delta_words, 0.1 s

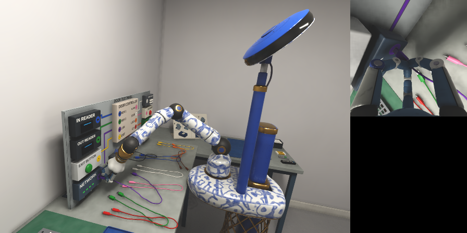R -314 578 867, -51 85 14, 85 52 -6, 0, tips 0 -8 132, 8 1 136, -8 2 136. Base. Camera 663, 2 24 97, 100 -8 0

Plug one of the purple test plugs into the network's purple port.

R left 3 up 1 away 2 tipnear 2 cw 1 tipleft 3 open 7t500511492i477490480m522490481
